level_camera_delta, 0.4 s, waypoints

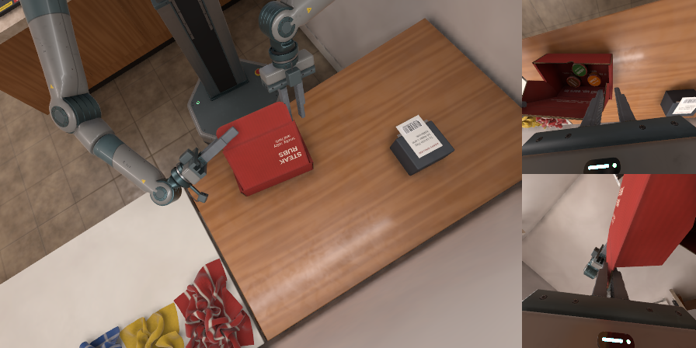R -190 702 319, 79 -20 58, -27 73 62, 7. L -20 749 377, 9 91 -41, 89 11 44, 27. Base. Camera 922, -15 95 27, 99 16 0

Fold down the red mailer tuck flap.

R479518504482494496493 L502501426526498521495 B500500500
